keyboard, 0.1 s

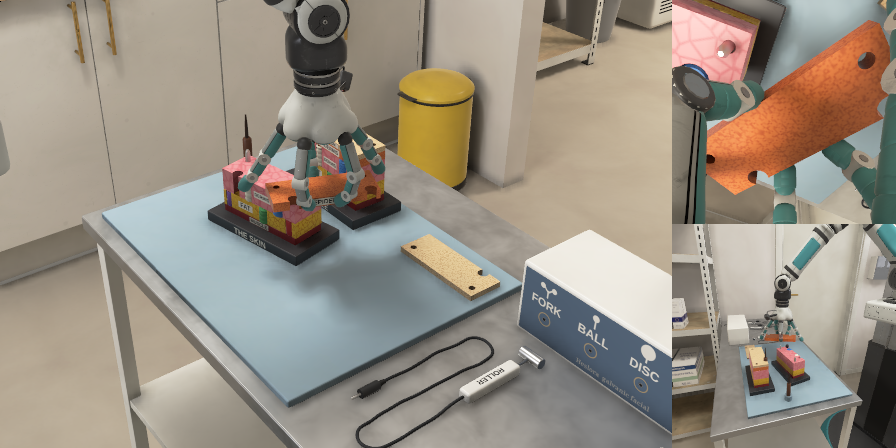R -25 651 1100, 1 100 0, 26 0 -97, 58, tips 0 -35 146, 94 -31 143, 21 31 146, -21 31 146, -97 -32 142. Base. Camera 793, 0 54 84, 100 0 0

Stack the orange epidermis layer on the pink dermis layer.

> a13 r3 w15 e9 x14
